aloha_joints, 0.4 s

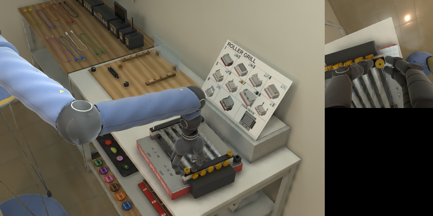R joints 74 86 -89 90 -75 -1 -55, 564 -803 1020, 1 0 -100, -86 51 0, 28, tips 0 -26 176, 15 25 178, -15 25 178. Torso joints 912. Base. Camera -150 -1535 2160, 48 61 -63, 78 -62 0
[1.292, 1.495, -1.554, 1.567, -1.301, -0.023, -0.965, 0.19, 0.000, -0.026, 0.176, 0.015, 0.025, 0.178, -0.015, 0.025, 0.178, 0.912, 0.000, 0.000, 0.000]

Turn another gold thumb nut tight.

[1.354, 1.492, -1.626, 1.573, -1.293, -0.028, -1.726, 0.19, 0.000, -0.026, 0.176, 0.015, 0.025, 0.178, -0.015, 0.024, 0.178, 0.913, 0.000, 0.000, 0.000]
